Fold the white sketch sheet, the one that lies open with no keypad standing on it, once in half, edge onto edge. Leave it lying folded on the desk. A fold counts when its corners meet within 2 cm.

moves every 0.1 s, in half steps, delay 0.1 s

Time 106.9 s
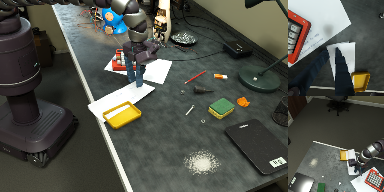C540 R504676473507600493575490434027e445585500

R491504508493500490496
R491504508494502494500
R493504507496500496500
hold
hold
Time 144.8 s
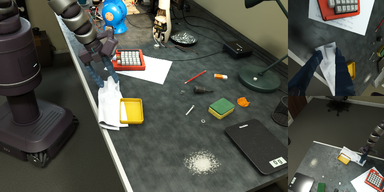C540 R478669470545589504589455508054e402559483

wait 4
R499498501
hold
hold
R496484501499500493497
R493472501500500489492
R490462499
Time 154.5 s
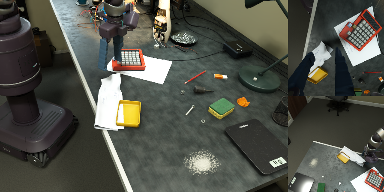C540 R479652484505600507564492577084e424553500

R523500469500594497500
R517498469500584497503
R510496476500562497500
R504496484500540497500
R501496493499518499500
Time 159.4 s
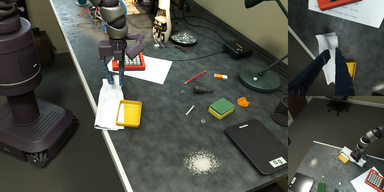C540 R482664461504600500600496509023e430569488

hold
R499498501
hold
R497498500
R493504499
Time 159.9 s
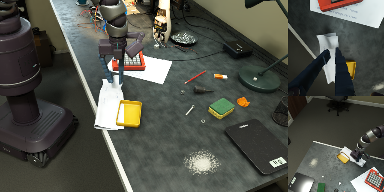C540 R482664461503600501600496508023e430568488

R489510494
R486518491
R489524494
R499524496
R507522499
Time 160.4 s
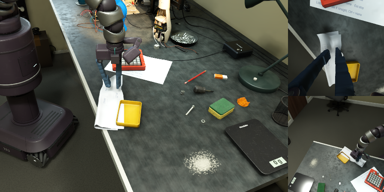C540 R479669459503600501600497509023e429569487

R513520502
R514514503
R511510503
R507510504
R504510504
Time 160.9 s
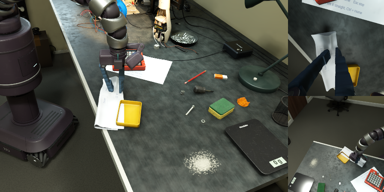C540 R483675459503600501600497509023e432575486

R503510503
R500508503
R499506501
hold
hold
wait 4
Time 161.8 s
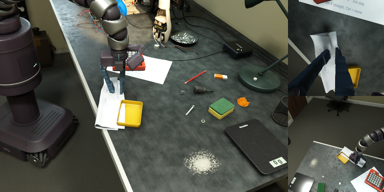C540 R483676460504600500600496508023e433576486

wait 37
R497504503
R497502503
R497496503
R497490503
R499484501
R499480501
R497476503
R497470503
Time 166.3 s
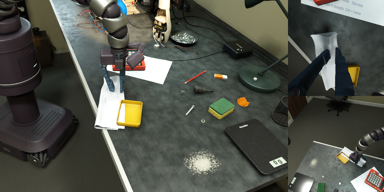C540 R483673460503600501600497509023e432574487

R494460506
R493454507
R493460507
R494474506
R496486504
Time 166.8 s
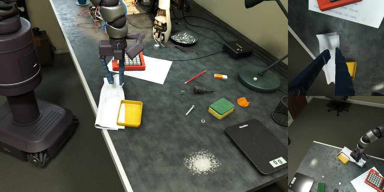C540 R482664461504600500600496508023e430568488

hold
hold
hold
hold
R500498503500500492497
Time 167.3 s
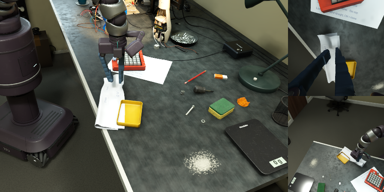C540 R482663461503600501600497508023e430567488

R499500504500500483500
R496500504502500473495
R494500506502500467495
R496508507502500473500
R499516507502502482500
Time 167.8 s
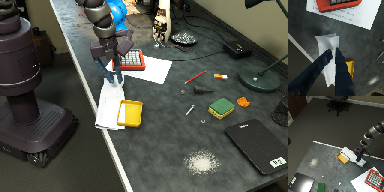C540 R481664462524597502597476508015e419560487

R501524507
R506524503
R507524504
R507522504
R504518504
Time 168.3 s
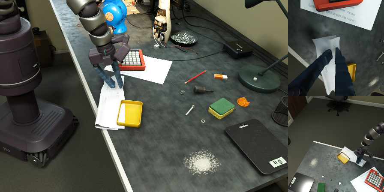C540 R483672463529596503595471507015e418563485

R503516503
R503512503
R503508503
hold
hold
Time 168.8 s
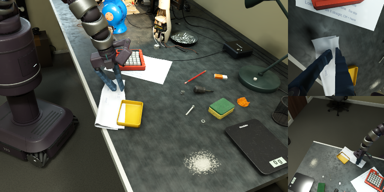C540 R484676464529596502595471508015e419566485

hold
R499498501500500497500
hold
R497500503501500496500
R497502503500500494500
hold
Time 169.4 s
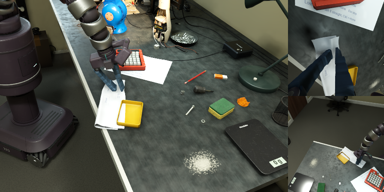C540 R484676464532595503595468507014e417566484

R500500500500500500505
R501500499499500507500
R501500499500500514505
R500502500500500517500
R499502501498500516505
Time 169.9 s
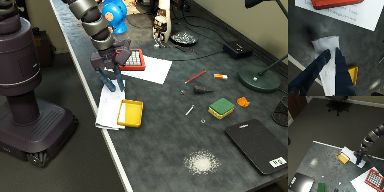C540 R484676464525597502596474508021e422567486

R499500501498500513500
R499502501500500511500
R497500500
hold
hold
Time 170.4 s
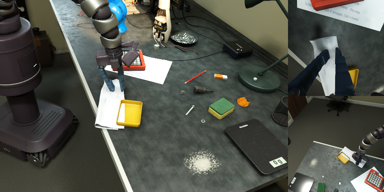C540 R484676464516599501598484508026e426569488

hold
R497500500499500504500
R497500500500500508503
R499500501500500514500
R500500500498500516500
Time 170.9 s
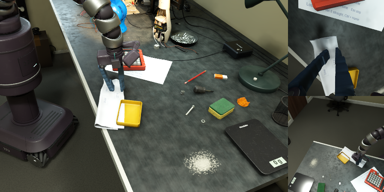C540 R484676464510599501599490508029e430571488

R499500501498500518500
R497498500498500518500
R497494500
R499490501499500504500
R499484501500500500500
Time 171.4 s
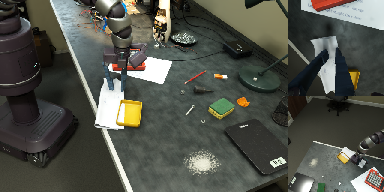C540 R484676464499600500600501508029e436577490

R500482500501500496500
R499476499500500492500
R500468500500500489500
R500458500502500484500
R499454501502500482500
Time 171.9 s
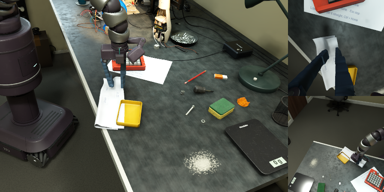C540 R484669464508600501599492508029e430568489

R497462503502500484500
R500468500500500489500
hold
R499492501
hold
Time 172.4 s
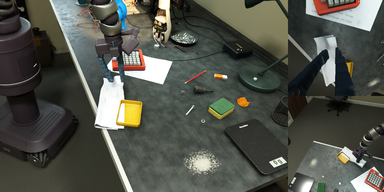C540 R484663464516599501598484508029e424562489

hold
R500496500
hold
R500496500
R500496500
R500496500
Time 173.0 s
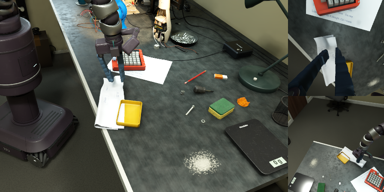C540 R484663464516599501598484508029e424562489

hold
hold
R492496494501500493500
R482496490503500483503
R472494486502500473500
R463498483502500467503
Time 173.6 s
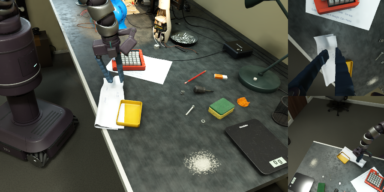C540 R483663462522598502597478508032e419559487

R462496481503500466500
R466498483502500467500
R475506489502500476500
R483518494502500487500
R493518496499502493500
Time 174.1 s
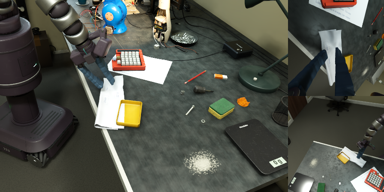C540 R474664458550586505586450507035e392559474

R496518501499502496500
R496516504500500497500
R499514501500500497500
R497508500500500497500
R497506500500500497500
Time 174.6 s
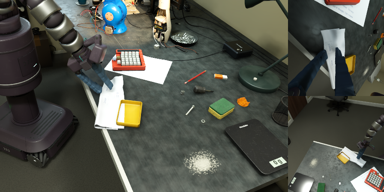C540 R473670457554584504584446507034e390564471

hold
R500498503500500500503
R500498503500500500503
hold
hold
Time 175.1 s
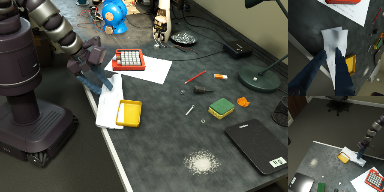C540 R473670457555584505583445507037e390565471

hold
hold
hold
hold
hold
R499498504
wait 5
R499492501500500497500
R499486501
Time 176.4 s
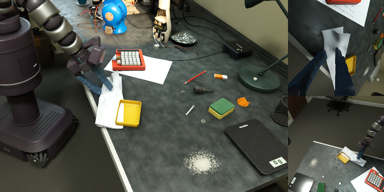C540 R473671458555584505583445507037e389565471

R499480501500500494500
R499478501500500492500
R499474501500500492500
R499472504500500494500
R499468510501500501500
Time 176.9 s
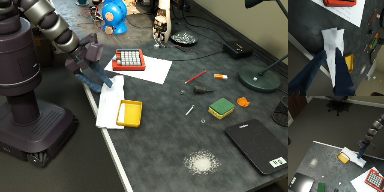C540 R473666458559580505580440507037e384564470

R500464517500500508503
R503466523500500517500
R504474524498500524500
R504486524497498531500
R503494528498498535504
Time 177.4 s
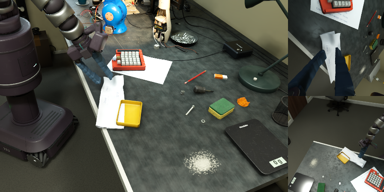C540 R473658462550587504586450507040e392553479

R503498531498500538500
R504496530497500537500
R504496524497498528500
R501500516500500520500
R500496508500500511500
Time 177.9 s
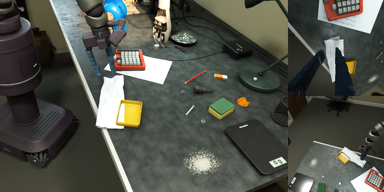C540 R474658469517599501598483508044e416552493

hold
hold
hold
hold
R499498501
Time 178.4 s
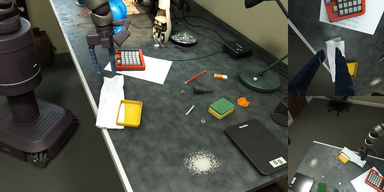C540 R474658469514599501599486508044e417552494

R499498499
hold
hold
hold
R507502504501500493494
R517508509502500484480
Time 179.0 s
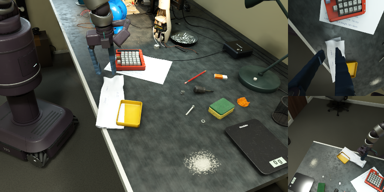C540 R474658469514599501599486508044e417552493

R528512514502500476500
R534514517502500467480
R534518517502500467500
R528518514502502473500
R516518507500502483500
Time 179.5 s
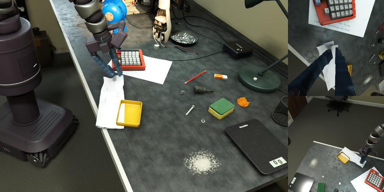C540 R482663473536593504593464508014e411554491

R503520506
R497518503
R494514500
R493510499
R493512499
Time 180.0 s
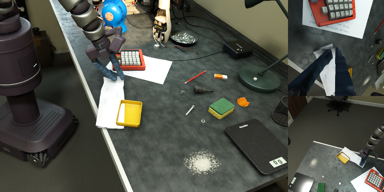C540 R483669474543590504590457507014e409558488

R493514501
R491512503
R493508501
R496506501
hold
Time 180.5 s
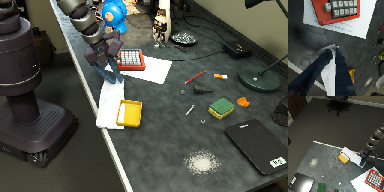C540 R482672474543590504590457507014e409560487

hold
hold
hold
R501498501499498504503
R506496503498494513511
R508496506498492521500
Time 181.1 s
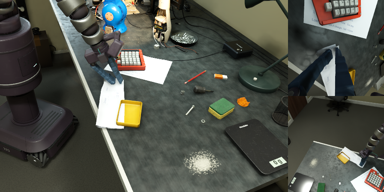C540 R482673474540592504591460509020e412561488

R514494506497490525508
R514498509496488527500
R514496509494488525507
R513494507496488518500
R513498507498490513504
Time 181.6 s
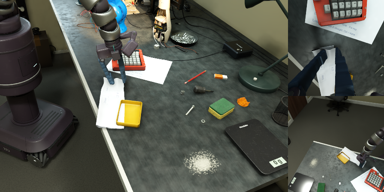C540 R485673475519598503597481518040e425564494

R510496504500492506500
R506498506500492503500
hold
hold
hold
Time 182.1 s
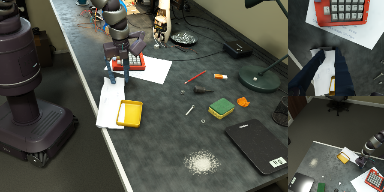C540 R488673477512599503596488525044e431567496

R497494500501500496497
R496492499503500492494
R493492499503500489500
R492496500502500487490
R490496501
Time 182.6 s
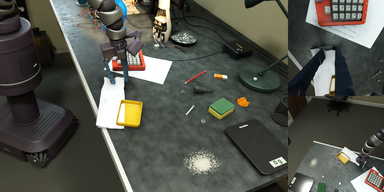C540 R487672476517598505595482525044e427565494

R492496497499500499488
R489504500500500506500
R489504500497500511500
R492506500496500516500
R493504499496500516496
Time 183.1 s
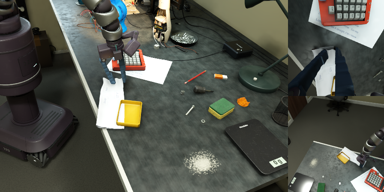C540 R484673476515599504596485525032e428566495

R494504500497500514500
R493504501499500510500
hold
hold
hold
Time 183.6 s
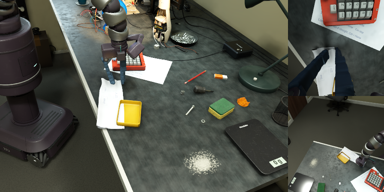C540 R483675476506600502597494525028e431568496

hold
R500496500499502504504
R500496500497504506512
R499498501497504508500
R494498503499504507507
R499498501500506500500
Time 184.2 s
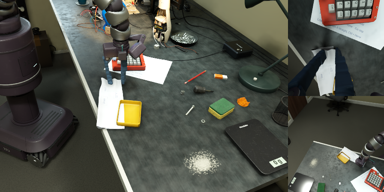C540 R483675475502600500597498524040e434570497

R500496500501506493500
R500496500503506486500
R497496500503504483500
R497494500502504484500
R497498503502502487503
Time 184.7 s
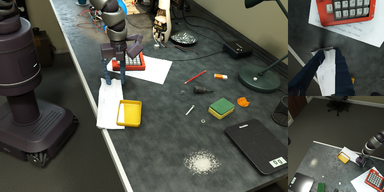C540 R483675475511599502598489518045e428566495

R499496501501502490500
R499496501501502493496
R496498501501500496500
R493498501500500497495
R490498499500500497500
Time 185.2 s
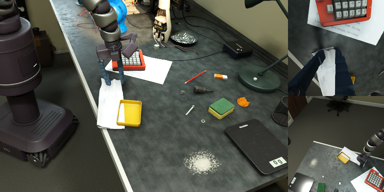C540 R483675476518598503597482517041e424564494

R490498499500500497495
R489500500501500496500
R487500501501500496497
R487498501500500494500
R493496501
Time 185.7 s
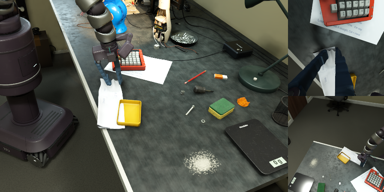C540 R480675475521598504596478516031e420562493

R497498500500500500500
R497500500500500506500
R499502499498500513500
R500504500497500517500
R500504503497500517500
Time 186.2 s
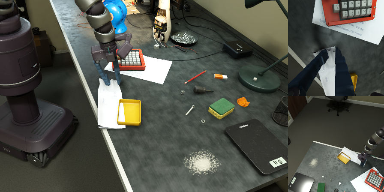C540 R479676475518598503597482517031e422563493

R499504501498500513500
R499502501499500507500
hold
hold
R499498501
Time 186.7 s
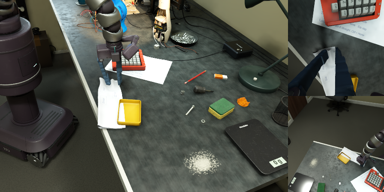C540 R480676475508600501598492517031e428566496

R499492501
R499482501
R499472501
R497468506500494500500
R497466514500486500504
R496466524500476500500
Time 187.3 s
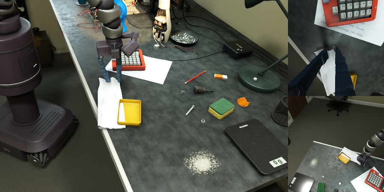C540 R479672476508600502598492519031e427563496

R493470530499470501504
R493476527500474503500
R494482520501482501500
R497490511501490501500
hold
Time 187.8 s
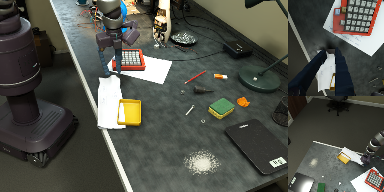C540 R478665482507600503591492540037e425558500

hold
R497496500
hold
hold
hold
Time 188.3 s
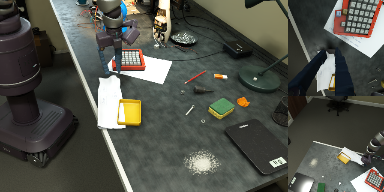C540 R478665482506600503591493541037e425558500

R499504501499498501500
R497510500499496501500
R497520500499494501500
R494524500499494504500
R493524501499496504500
R493518499499498501500
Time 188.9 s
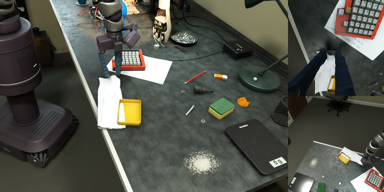C540 R477670482504600502589496545037e428562501

R492514497499498501500
R492514500
R493512501
R496510501499500501500
R497508500
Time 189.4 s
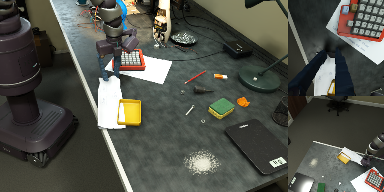C540 R476675482502600502589497546037e429564500

R499508501
R499504501
R499504501
hold
hold
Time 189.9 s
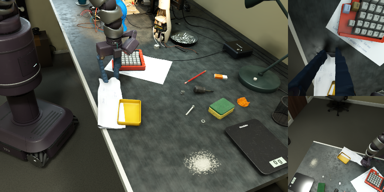C540 R476676482502600501589498546037e429565501

hold
R499504501499500501500
R499504501500500503504
R499504501500500503500
R499504501500500503506
hold
